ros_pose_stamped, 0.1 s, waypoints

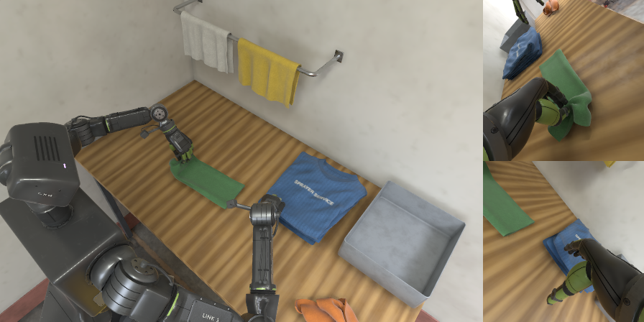R 500 -247 940, 2 1 -100, 93 37 3, 96, tips 15 -12 123, 21 106 124, 4 106 125, -13 107 122, -27 102 103. L 514 219 866, -1 7 -100, -10 99 7, 3, tips 15 -42 122, 19 -61 125, 4 -60 125, -12 -53 122, -28 -56 109. Base. Camera 11 -575 1924, 48 43 -76, 67 -75 0
right_pose: {position: {x: 0.4995, y: -0.2475, z: 0.9396}, orientation: {x: 0.559, y: 0.829, z: 0.012, w: 0.005}}
right_gripper: {position: 0.0960}
right_thumb: {thumb_x: 0.0147, thumb_y: -0.0121, thumb_z: 0.1230}
right_index: {index_x: 0.0210, index_y: 0.1060, index_z: 0.1238}
right_middle: {middle_x: 0.0039, middle_y: 0.1064, middle_z: 0.1251}
right_ring: {ring_x: -0.0128, ring_y: 0.1066, ring_z: 0.1217}
right_little: {little_x: -0.0274, little_y: 0.1021, little_z: 0.1034}
left_pose: {position: {x: 0.5143, y: 0.2193, z: 0.8655}, orientation: {x: 0.049, y: -0.998, z: -0.035, w: 0.003}}
left_gripper: {position: 0.0033}
left_thumb: {thumb_x: 0.0153, thumb_y: -0.0419, thumb_z: 0.1223}
left_index: {index_x: 0.0189, index_y: -0.0606, index_z: 0.1253}
left_middle: {middle_x: 0.0038, middle_y: -0.0599, middle_z: 0.1253}
left_ring: {ring_x: -0.0121, ring_y: -0.0532, ring_z: 0.1216}
left_little: {little_x: -0.0280, little_y: -0.0558, little_z: 0.1091}
base: {forward: 0.0000, left: 0.0000, turn_left: 0.000}

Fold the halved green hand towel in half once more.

right_pose: {position: {x: 0.4992, y: -0.2478, z: 0.9397}, orientation: {x: 0.559, y: 0.829, z: 0.012, w: 0.005}}
right_gripper: {position: 0.0955}
right_thumb: {thumb_x: 0.0148, thumb_y: -0.0123, thumb_z: 0.1224}
right_index: {index_x: 0.0201, index_y: 0.1063, index_z: 0.1237}
right_middle: {middle_x: 0.0038, middle_y: 0.1059, middle_z: 0.1257}
right_ring: {ring_x: -0.0130, ring_y: 0.1071, ring_z: 0.1214}
right_little: {little_x: -0.0279, little_y: 0.1045, little_z: 0.1020}
left_pose: {position: {x: 0.5127, y: 0.1910, z: 0.8855}, orientation: {x: 0.049, y: -0.998, z: -0.050, w: 0.005}}
left_gripper: {position: 0.0000}
left_thumb: {thumb_x: 0.0196, thumb_y: -0.0711, thumb_z: 0.1067}
left_index: {index_x: 0.0197, index_y: -0.0393, index_z: 0.1167}
left_middle: {middle_x: 0.0044, middle_y: -0.0495, middle_z: 0.1206}
left_ring: {ring_x: -0.0121, ring_y: -0.0531, ring_z: 0.1216}
left_little: {little_x: -0.0279, little_y: -0.0567, little_z: 0.1091}
base: {forward: 0.0000, left: -0.0003, turn_left: 0.000}
